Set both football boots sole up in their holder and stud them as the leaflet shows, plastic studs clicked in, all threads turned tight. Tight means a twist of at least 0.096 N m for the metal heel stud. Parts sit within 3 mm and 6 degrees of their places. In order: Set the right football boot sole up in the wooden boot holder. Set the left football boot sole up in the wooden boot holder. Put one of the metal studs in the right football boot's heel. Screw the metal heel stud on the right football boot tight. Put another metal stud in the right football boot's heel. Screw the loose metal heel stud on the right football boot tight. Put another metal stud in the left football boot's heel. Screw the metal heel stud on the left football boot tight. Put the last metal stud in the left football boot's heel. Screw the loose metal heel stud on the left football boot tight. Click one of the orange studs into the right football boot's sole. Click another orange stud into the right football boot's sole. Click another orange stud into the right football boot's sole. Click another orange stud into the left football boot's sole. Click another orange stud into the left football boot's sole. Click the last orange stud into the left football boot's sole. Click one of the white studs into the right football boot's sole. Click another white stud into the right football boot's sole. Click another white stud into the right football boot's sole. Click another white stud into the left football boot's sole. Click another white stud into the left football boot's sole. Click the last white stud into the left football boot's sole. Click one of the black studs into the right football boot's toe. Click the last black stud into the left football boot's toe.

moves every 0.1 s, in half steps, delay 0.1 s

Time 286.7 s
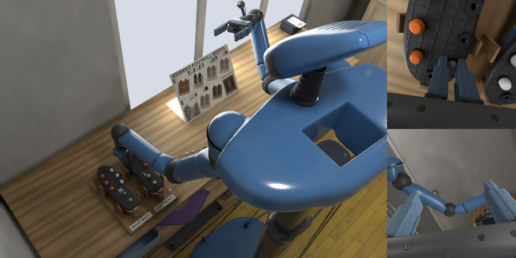C552 R541738556436487424424524560094e599786535 L434870485502600502435503424015e495809434

L502494500496502501500
L502490500497500504500
L500490500
L500494498500500500500
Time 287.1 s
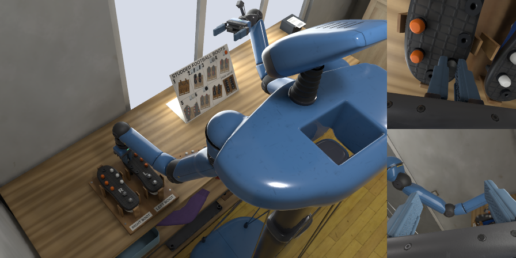C552 R541738557436487424424524560094e599786535 L434869485500600500434500425015e496809434

L500496498
hold
hold
L500502500
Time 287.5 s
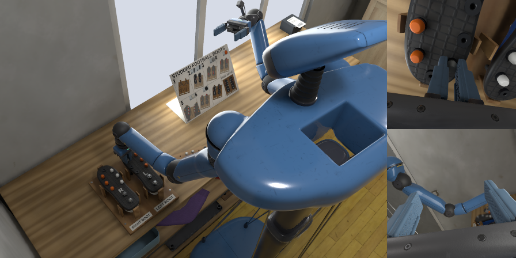C552 R541738556436487424424524560094e599786535 L434869485500600500434500425015e496809434

L500504500500498500510
L500502500
hold
hold
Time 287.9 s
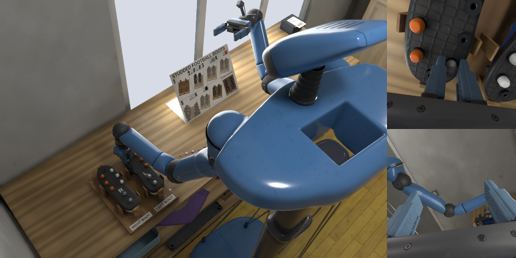C552 R541738556436487424424524560094e599786535 L434869485500600500435500424025e496809434

hold
L500494500
L502484500
L506474501
L512468504500502500500
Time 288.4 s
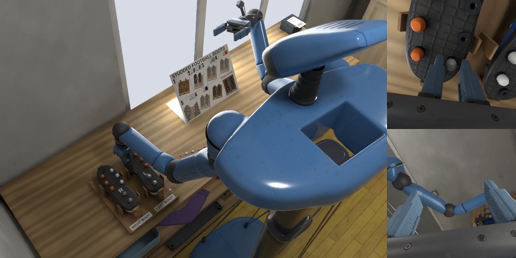C552 R541738556436487424424524560094e599786535 L434868485500600500435500424025e496809434

L527466510500506500500
L544470517500510500500
L563482525498516500500
L578492532498518498500
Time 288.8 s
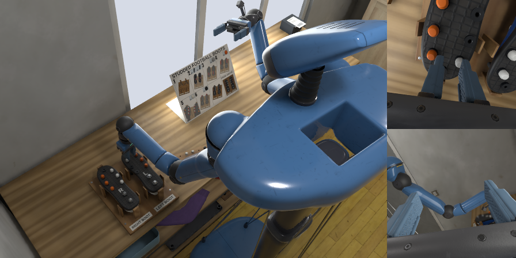C552 R541738556436487424424524560094e599786535 L440861487500600500432500427025e500811434

L590500535500520498500
L594508536500522500500
L594518536500522500500
L594524536500522498500
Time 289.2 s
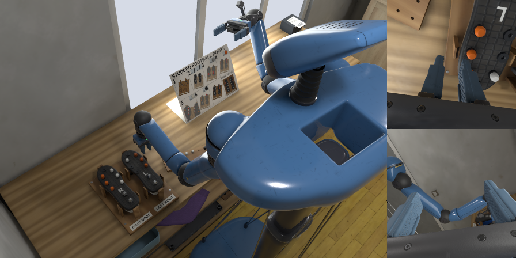C552 R541738556436487424424524560094e599786535 L459861495500600499421499439025e509814434

L592532536500522498500
L590538535500522500500
L588540535500520500500
L588540535502520498500
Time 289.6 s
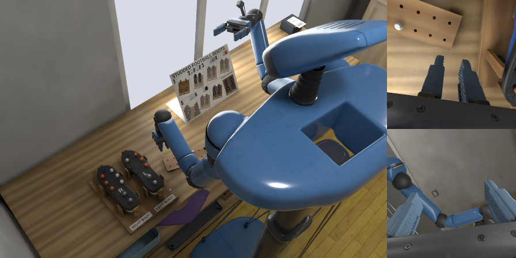C552 R541738556436487424424524560094e599786535 L480868503500600499412499453025e518817433

L588542535502522498500
L588542533500522500500
L582542532500520500500
L575544529502516498500
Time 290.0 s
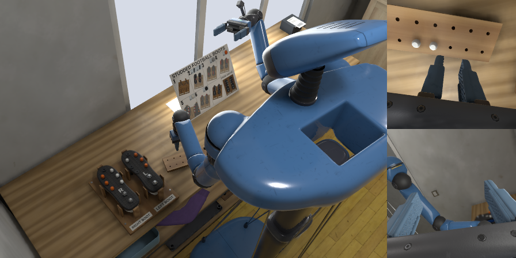C552 R541738556436487424424524560094e599786535 L499877510500600499405499468025e524817434

L557542523502512498500
L542538516500510500500
L525528510500506500500
L509520505
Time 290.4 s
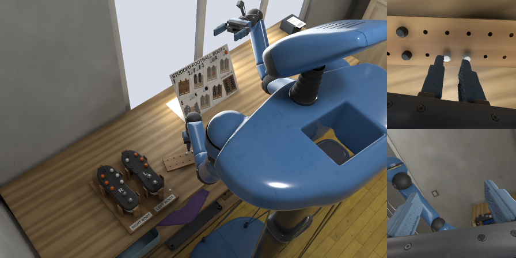C552 R541738556436487424424524560094e599786535 L513887515499600499402499478025e527816438

L502510500
hold
hold
L498510500
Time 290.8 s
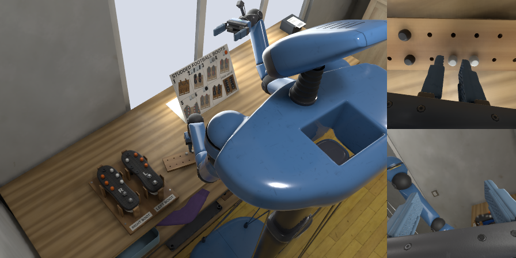C552 R541738556436487424424524560094e599786535 L514889516500600499402500479025e527816439

L496522501
L496524501
L498520500
L500512500
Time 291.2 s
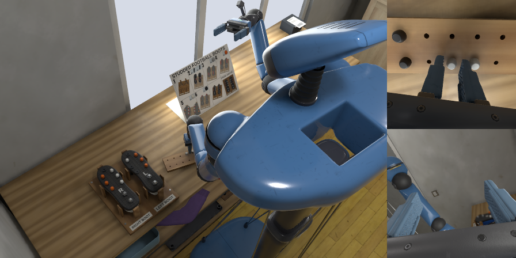C552 R541738556436487424424524560094e599786535 L513893516500600499402500479025e527815440

hold
hold
L500498498500502500475
hold
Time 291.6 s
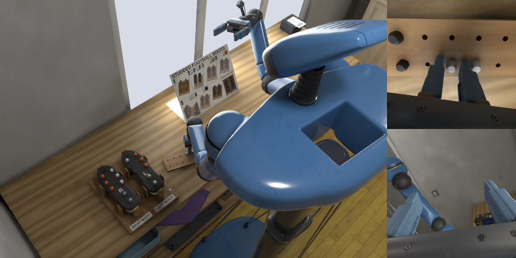C552 R541738556436487424424524560094e599786535 L513895516500600499402500479025e527815441

L500500500
hold
hold
hold
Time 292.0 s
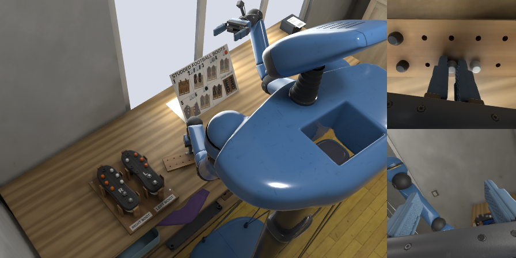C552 R541738556436487424424524560094e599786535 L513895516500600499402500480015e527815440

L500498500
L500492500
L500484500
L496474497500498500500
L491462495500496500500
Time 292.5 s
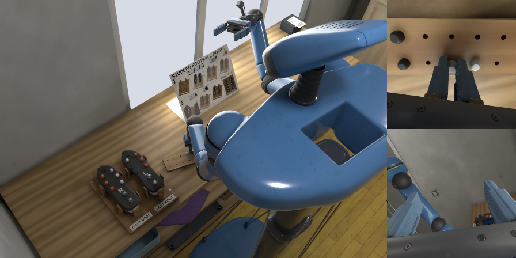C552 R541738556436487424424524560094e599786535 L513893516500600499402500480015e527815440

L478454487500494500500
L463450476500490500500
L444450468500484500500
L431454462498480500500
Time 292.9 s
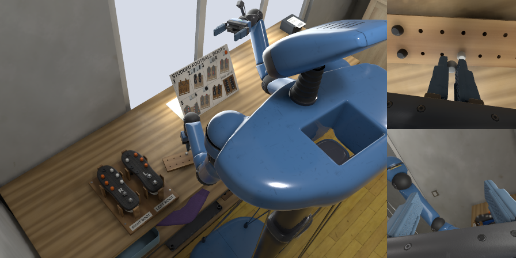C552 R541738556436487424424524560094e599786535 L508883513500600500403500475015e526817436

L423456458498478500500
L418454456500476500500
L418456454500476500500
L418456454498476500500
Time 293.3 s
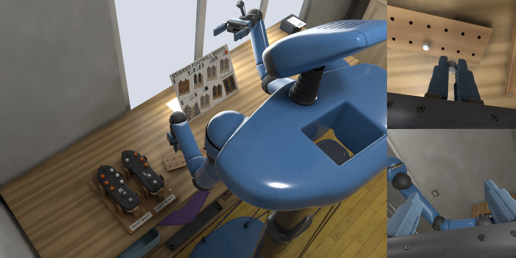C552 R541738556436487424424524560094e599786535 L492873504500600500409501459015e522818430

L418458454498476502500
L416460455500476502500
L414468455500476500500
L414476453498474500500
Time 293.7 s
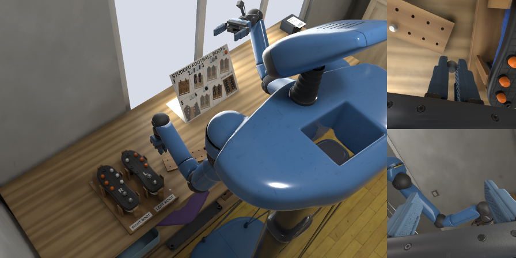C552 R541738556436487424424524560094e599786535 L473864494500600500418500443015e517818428

L412484451498474502500
L412490451500474502500
L420502454500476502500
L431512462500480502500
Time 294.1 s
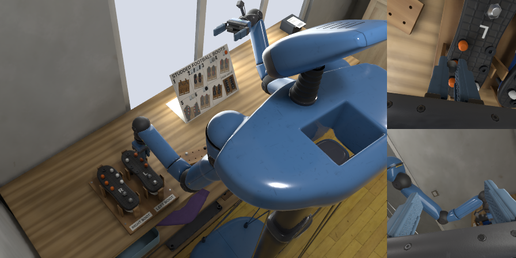C552 R541738556436487424424524560094e599786535 L454860484501600500431500428015e509816428

L448520470500486500500
L464522481500490500500
L481522489
L494520497500498502500
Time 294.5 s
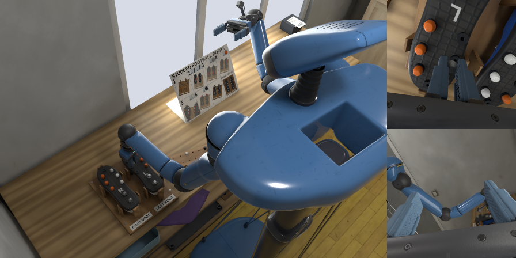C552 R541738556436487424424524560094e599786535 L441864477501600500440500420015e503814428

hold
L502502500
hold
hold
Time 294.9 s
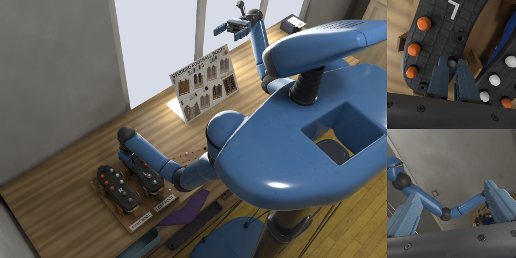C552 R541738556436487424424524560094e599786535 L440867477500600500441500419015e503814428

L498508500
L496516499
L498518500502500498500
L500516500
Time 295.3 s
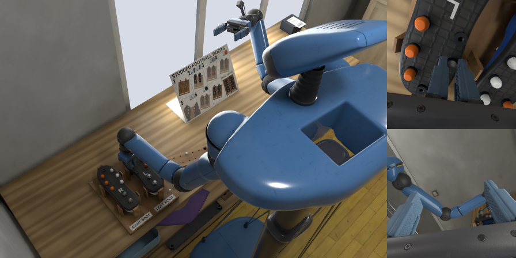C552 R541738556436487424424524560094e599786535 L440869476500600500441500419015e503814428

L502516500503500496500
L504518503503500494500
L506518503503500496500
L506516503
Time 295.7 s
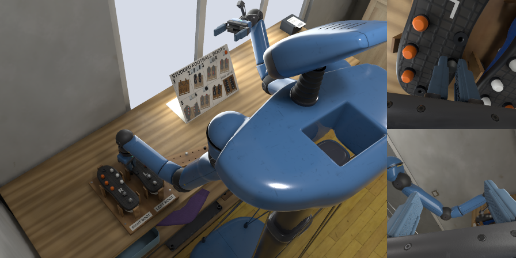C552 R541738556436487424424524560094e599786535 L440870476502600502441503419015e502814428

L504508503498500500500
L504502501496500501500
L504494501
L502488500498500502500
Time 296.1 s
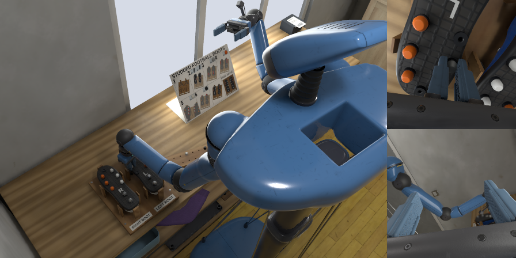C552 R541738556436487424424524560094e599786535 L440870476501600501441501419015e503814428

L500490500
hold
hold
hold
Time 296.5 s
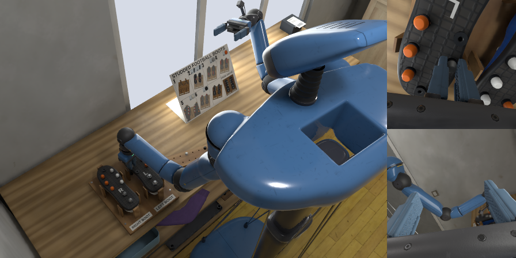C552 R541738556436487424424524560094e599786535 L440869477500600500441500419015e503814428

hold
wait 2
L500500498
L500504498500498500510
hold
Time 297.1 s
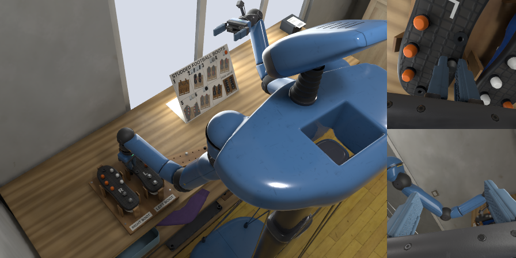C552 R541738556436487424424524560094e599786535 L440869476500600500441500419015e503814428

hold
hold
hold
hold
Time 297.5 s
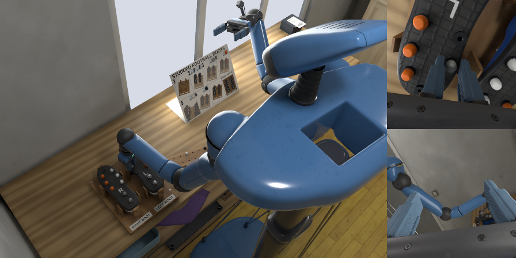C552 R541738556436487424424524560094e599786535 L440869476500600500442500419025e503814428

hold
L500492500
L502484500
L506474503500502500500
L511468506500504500500
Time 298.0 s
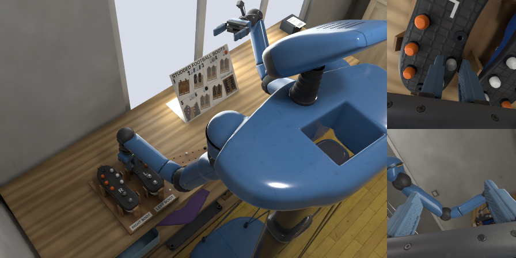C552 R541738556436487424424524560094e599786535 L440868476500600500442500419025e503814428

L526468514500510500500
L543472524500518500500
L564482536500524500500
L579492542500530500500
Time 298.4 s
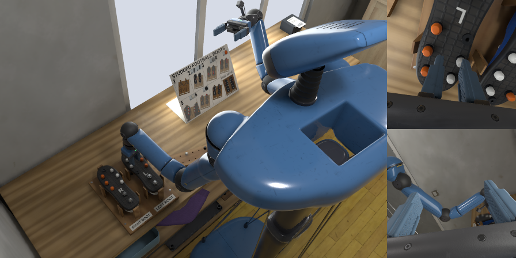C552 R541738556436487424424524560094e599786535 L446861480500600500436500424025e505815428

L586502547500534500500
L588512549500536500500
L588522549500536498500
L586532547500534498500
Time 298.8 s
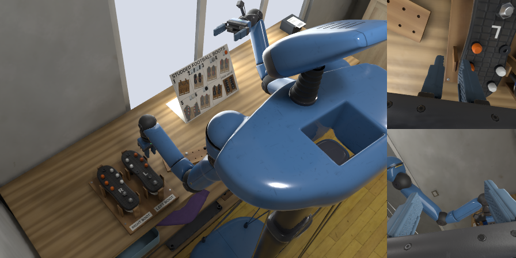C552 R541738556436487424424524560094e599786535 L464861490499600500418499442025e514817429

L584540547500534500500
L582546544500534500500
L582550544500532498500
L580550544502532498500
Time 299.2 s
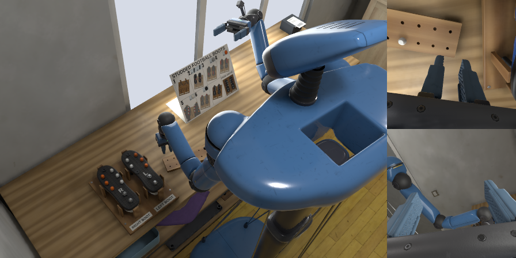C552 R541738556436487424424524560094e599786535 L483870500499600499406499466025e520818430

L575550543502530498500
L569552538500528500500
L554548530500522500500
L537542522502514498500
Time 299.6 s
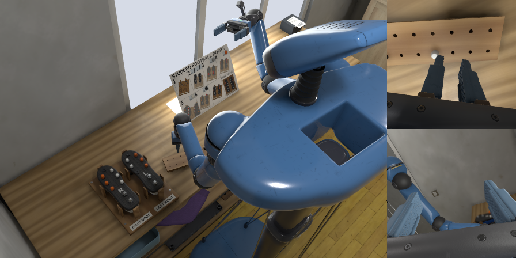C552 R541738556436487424424524560094e599786535 L500882510500600499401500489025e524817434

L522532513502508498500
L509522505
L502510502502502500500
hold
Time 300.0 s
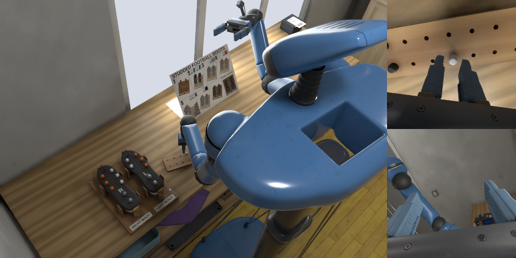C552 R541738556436487424424524560094e599786535 L506889513500600499400500496025e525816437

L500498500500500500500
hold
L500500500
L498510500
L496520499
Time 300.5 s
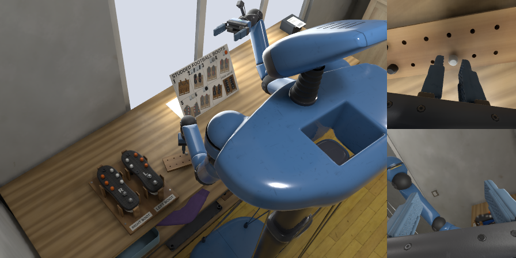C552 R541738556436487424424524560094e599786535 L506890513500600500400500497025e525816437

L496524499
L498520500
L500512498
hold
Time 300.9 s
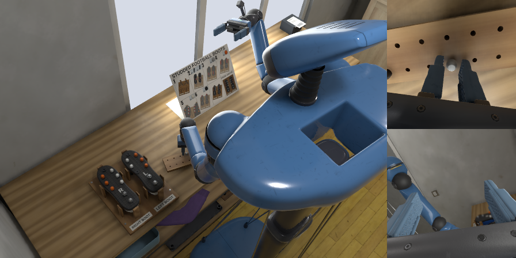C552 R541738556436487424424524560094e599786535 L505894513500600500400500497025e524816438

hold
L500498500500500500475
hold
hold
hold
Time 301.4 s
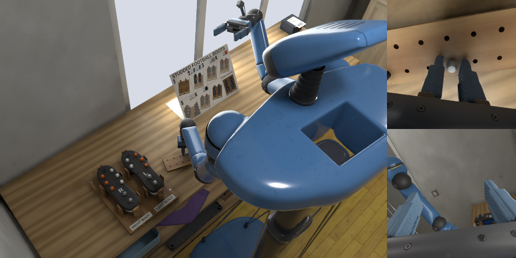C552 R541738556436487424424524560094e599786535 L505895513500600500400500497025e524816438

hold
hold
hold
L500492500
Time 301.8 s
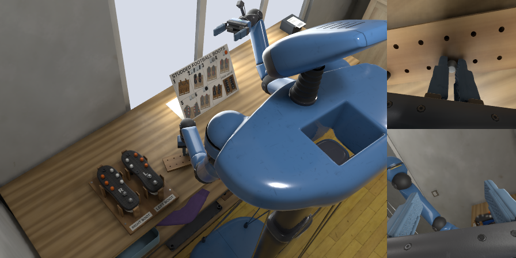C552 R541738556436487424424524560094e599786535 L505895513500600500400500497015e524816438

L500484500
L497472495500498500500
L491460491500496500500
L478452483500490500500
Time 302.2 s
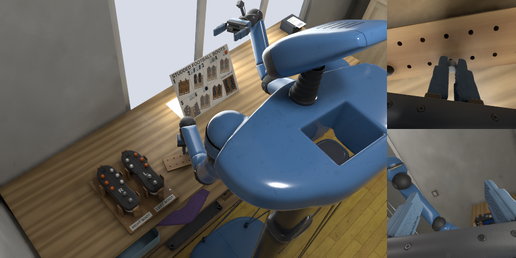C552 R541738556436487424424524560094e599786535 L505890512500600500400500496015e525816437

L465446475500484500500
L449444462500478500500
L436446452498472500500
L431448445498468500500
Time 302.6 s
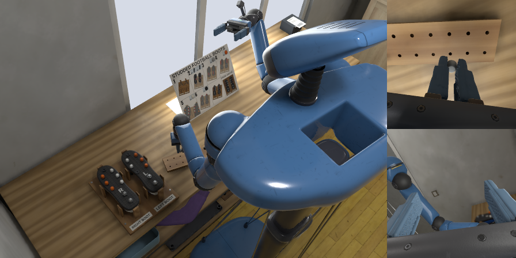C552 R541738556436487424424524560094e599786535 L496878506500600500402500482015e524818431

L427448445500466500500
L426450443498466500500
L426452443498466502500
L424458442498464502500
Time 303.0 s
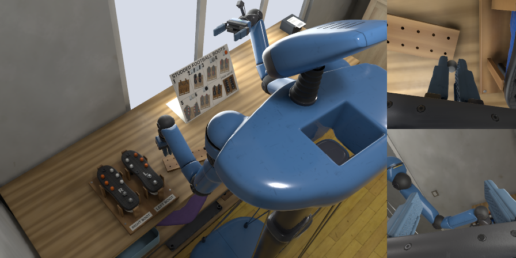C552 R541738556436487424424524560094e599786535 L479867493501600500409501457015e521819426

L422466440498464500500
L420478440500464500500
L420488442500464502500
L427500445498468502500
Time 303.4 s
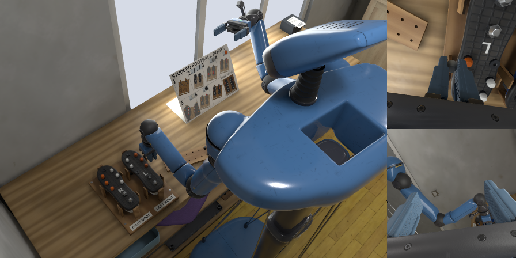C552 R541738556436487424424524560094e599786535 L462860480501600500425501434015e516819423

L438512453498472500500
L453520465500478500500
L467522475500484502500
L482522485500492502500
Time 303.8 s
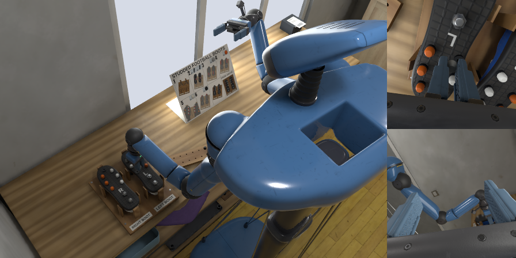C552 R541738556436487424424524560094e599786535 L449863471501600500439500421015e511818422

L495520495
L500512498
L500502500
hold
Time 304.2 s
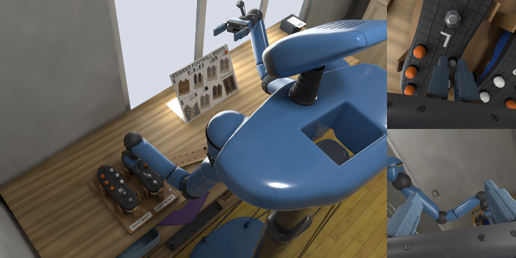C552 R541738556436487424424524560094e599786535 L448867470500600500441500420015e511818422

hold
L498508500
L496516499
L496516499502500498500
L500516502
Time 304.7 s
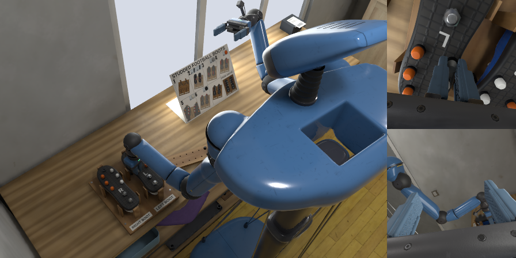C552 R541738556436487424424524560094e599786535 L447869470500600500441500420015e510818422

L502518502503500496500
L504520503503500496500
L506518503503500496500
hold
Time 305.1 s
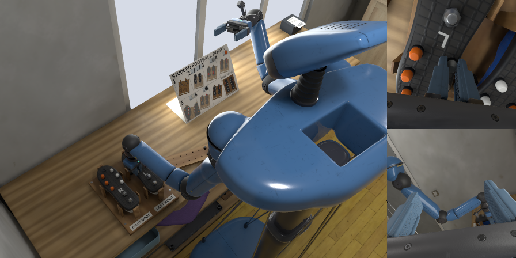C552 R541738556436487424424524560094e599786535 L447870470502600502441503419015e510818422

L504512503498500500500
L504504503
L502496502498500502500
L502490500497500504500
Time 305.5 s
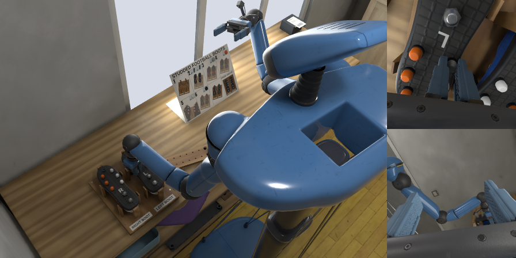C552 R541738556436487424424524560094e599786535 L447870470502600501441502419015e510818421

L502492500498500502500
L500494500
hold
hold
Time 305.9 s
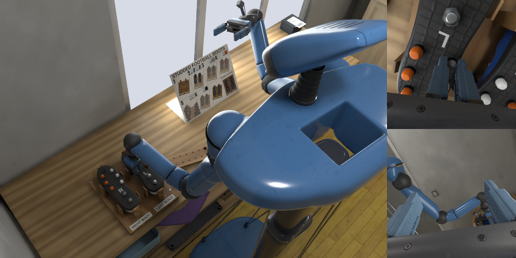C552 R541738557436487424424524560094e599786535 L447869470500600500441500419015e510818422

hold
hold
L502500500
L502504500500498500511
hold
